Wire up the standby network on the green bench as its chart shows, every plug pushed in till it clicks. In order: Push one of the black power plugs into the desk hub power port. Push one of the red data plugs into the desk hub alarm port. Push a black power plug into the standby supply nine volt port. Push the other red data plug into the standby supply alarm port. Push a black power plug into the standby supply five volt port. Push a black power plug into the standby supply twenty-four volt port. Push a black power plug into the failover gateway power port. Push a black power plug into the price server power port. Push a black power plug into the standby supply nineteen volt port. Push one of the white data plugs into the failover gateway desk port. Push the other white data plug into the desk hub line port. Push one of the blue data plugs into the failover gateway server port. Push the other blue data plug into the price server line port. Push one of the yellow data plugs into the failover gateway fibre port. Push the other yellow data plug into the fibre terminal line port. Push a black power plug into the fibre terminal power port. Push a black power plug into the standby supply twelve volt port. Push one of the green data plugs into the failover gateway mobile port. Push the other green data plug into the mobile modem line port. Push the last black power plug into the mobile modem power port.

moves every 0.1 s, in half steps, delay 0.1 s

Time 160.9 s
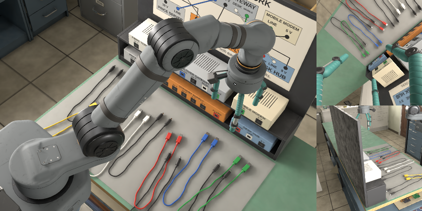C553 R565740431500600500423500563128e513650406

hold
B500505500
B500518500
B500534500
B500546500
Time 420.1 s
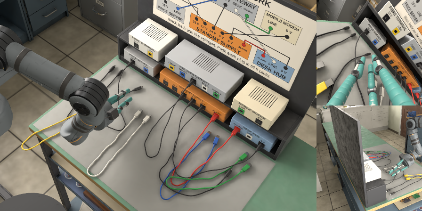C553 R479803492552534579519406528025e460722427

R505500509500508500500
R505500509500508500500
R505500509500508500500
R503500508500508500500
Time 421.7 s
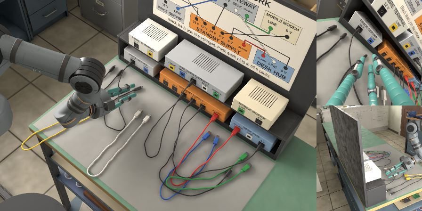C553 R483803499568534565525406524028e456723447

R506498507501508498500
R505500509500508500500
R505500509500508500500
R503500508498508499500
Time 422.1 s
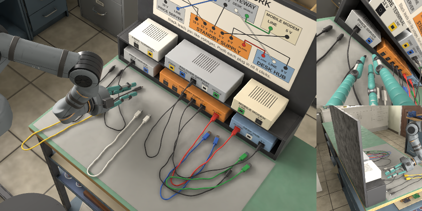C553 R484803501572534561526406522028e454723454

R503500508498508499500
R505500509500508500500
R505500509500508500500
R506500507500510500500
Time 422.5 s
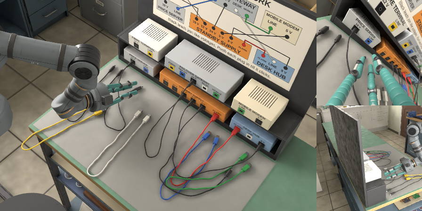C553 R485803503575534556527406521028e452723462

R505500509500510500500
R503500508500508500500
R504500506500508500500
R504502506500508500500
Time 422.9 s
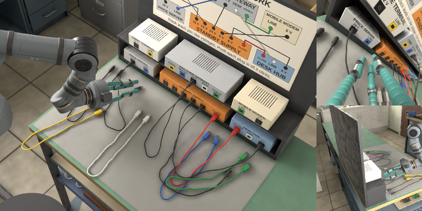C553 R486803504579534551528406519028e450723470

R504502506500508500500
R503502508500508500500
R504502506500508500500
R504506506500506500500
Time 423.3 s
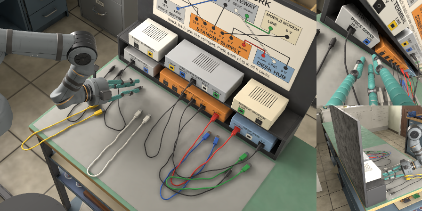C553 R487803506582534547529406517028e447723477

R504512506500504500500
R504518506
R505522504
R504522502
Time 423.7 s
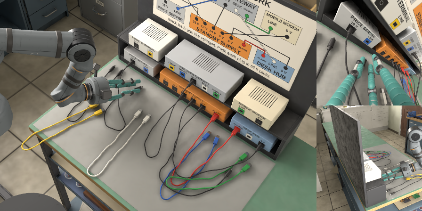C553 R488806507583534545530406516028e446725479

R502518501499500502500
R499514502499500502472
R498516504
hold
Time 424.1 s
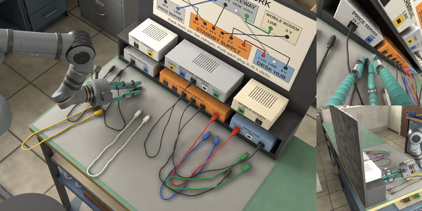C553 R488808507583533544529405515025e446728480

R496514509
hold
R495508506
R495502506
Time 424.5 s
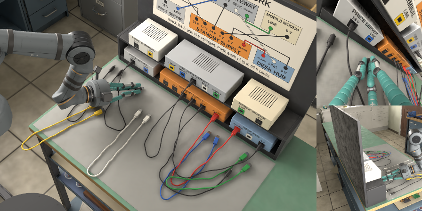C553 R489809507584533544529406516014e445728480

R495480506
R496460505
R501466498
R501486498
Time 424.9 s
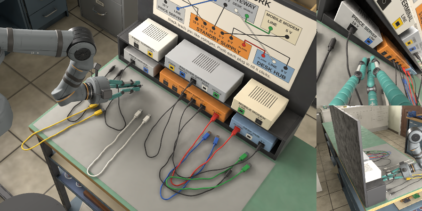C553 R488805508583535544531406517014e446723481

hold
hold
hold
R500480500
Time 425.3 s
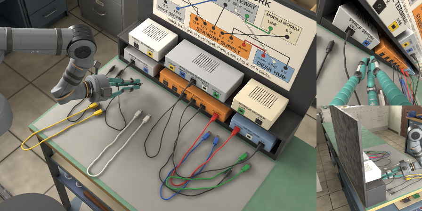C553 R488803508583534545530406516013e447722480

R500464500
R500472500
hold
hold
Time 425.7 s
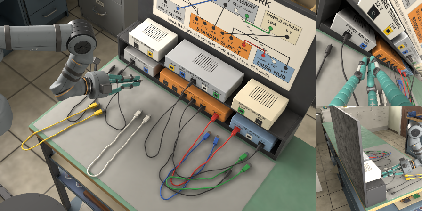C553 R488798507583535545531406516013e447717480

hold
hold
R500500500
hold
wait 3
